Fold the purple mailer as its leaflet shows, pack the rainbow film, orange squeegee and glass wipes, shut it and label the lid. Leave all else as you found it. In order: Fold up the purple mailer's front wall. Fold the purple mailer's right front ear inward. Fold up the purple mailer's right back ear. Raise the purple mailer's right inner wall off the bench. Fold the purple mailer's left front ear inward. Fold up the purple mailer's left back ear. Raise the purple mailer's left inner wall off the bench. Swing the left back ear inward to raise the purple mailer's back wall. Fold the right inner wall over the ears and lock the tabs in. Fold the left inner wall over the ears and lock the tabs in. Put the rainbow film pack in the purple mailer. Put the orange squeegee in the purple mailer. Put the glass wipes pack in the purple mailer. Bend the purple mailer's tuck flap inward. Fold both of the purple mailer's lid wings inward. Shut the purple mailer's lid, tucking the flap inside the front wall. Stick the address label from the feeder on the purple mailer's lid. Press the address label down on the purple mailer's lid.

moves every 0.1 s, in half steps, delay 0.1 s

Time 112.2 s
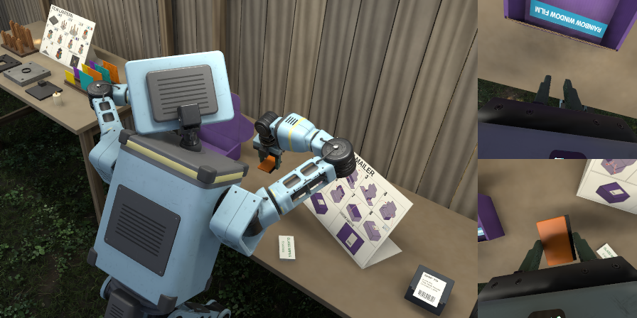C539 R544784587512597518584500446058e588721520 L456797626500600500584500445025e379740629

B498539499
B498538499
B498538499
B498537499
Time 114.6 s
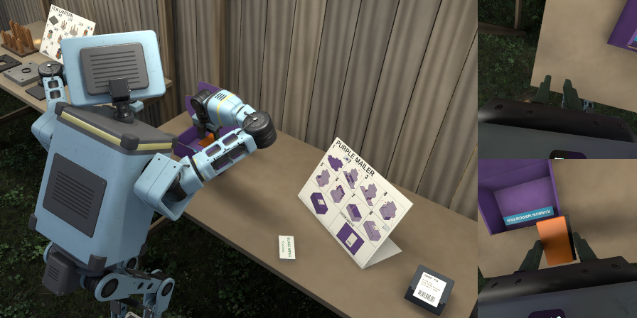C539 R488784620513597518583500445058e531721552 L399797660500600500583500444025e322740664

hold
R487520542
R470538586
R462548601
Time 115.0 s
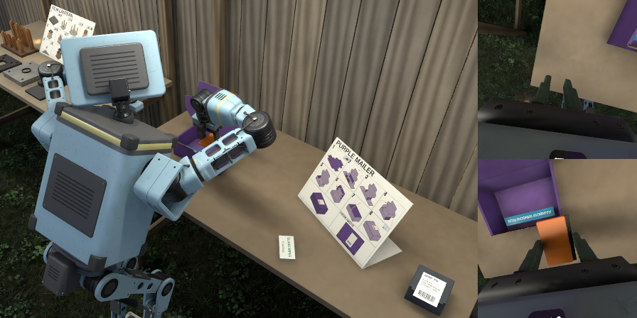C539 R487785623513597519583500445058e529722556 L399797660500600500583500444025e322740664

R462546601e445526588
R464546601503502501500e439528583
R464546601
R464548601
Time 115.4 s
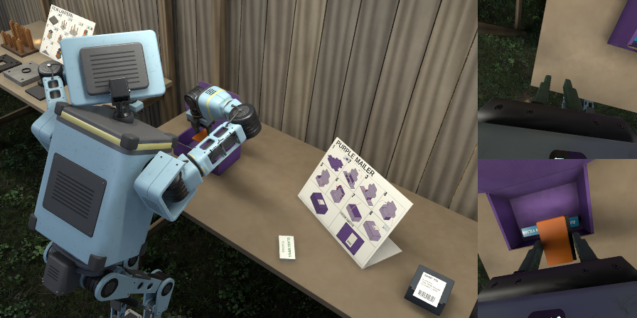C539 R479796645513598518583499444058e517728575 L399797660500600500583500444025e322740664

R467548597
R475554582
R484562566
R496572546e461548528
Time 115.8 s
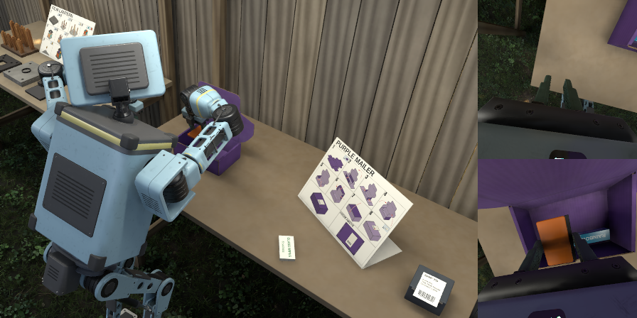C539 R472807665512598518583500444058e503739590 L399797660500600500583500444025e322740664

R505580528e477546514
R507578515e485548511
R504572507e489544506
R501560504e491534503
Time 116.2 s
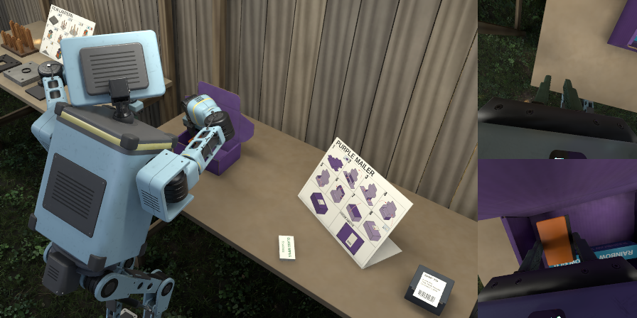C539 R472823672512598518583500444058e496750595 L399797660500600500583500444025e322740664

R501546502
R500526500
R502512499
hold
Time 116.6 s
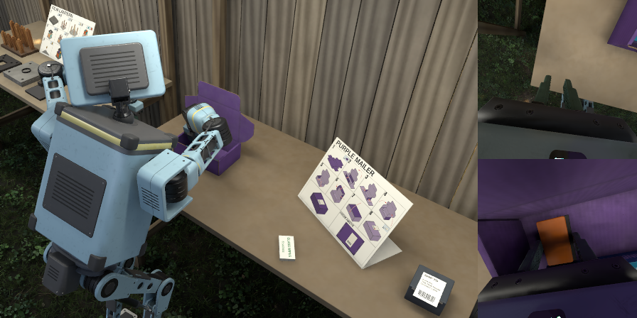C539 R472833673513597518583500444058e494756596 L399797660500600500583500444025e322740664

hold
hold
R499504498500500500510
R499504498500500500507
hold
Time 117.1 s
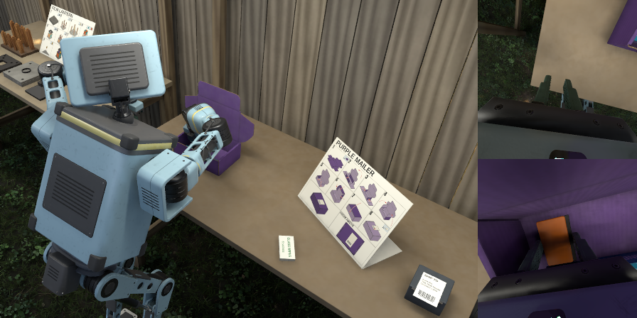C539 R472834673513597519583500444058e494756596 L399797660500600500583500444025e322740664

hold
R501488497
R501458497
R499428498
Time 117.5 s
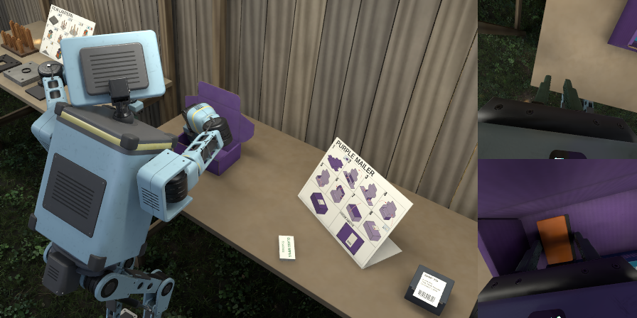C539 R472832672513597518583500444065e495756595 L399797660500600500583500444025e322740664

R496410495e514446491
R499408490e513438489
R504412482
R519432462498498501516
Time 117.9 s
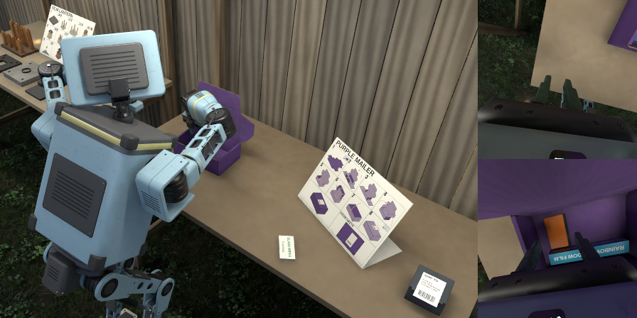C539 R472813671513597519583500444065e498745594 L399797660500600500583500444025e322740664

R535456440496494501500
R548476421496492501500
R554490410496490501500e579472432
R559496405494490502500
